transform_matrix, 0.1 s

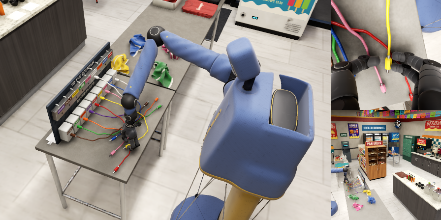R 628 -35 11, 4 6 -100, -84 55 0, 25, tips 0 -25 158, 15 23 160, -15 23 160. Base. Camera 150 1082 1547, 16 -69 -71, -95 -30 8
matrix: -0.544 -0.838 0.040 0.628 -0.836 0.545 0.058 -0.035 -0.070 -0.002 -0.998 0.011; gripper: 0.025; thumb: 0.000 -0.025 0.158; index: 0.015 0.023 0.160; middle: -0.015 0.023 0.160
base: 0.000 0.000 0.000

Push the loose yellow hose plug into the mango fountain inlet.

matrix: -0.575 -0.817 0.044 0.634 -0.815 0.577 0.053 -0.038 -0.069 -0.006 -0.998 0.011; thumb: 0.000 -0.024 0.159; index: 0.015 0.022 0.160
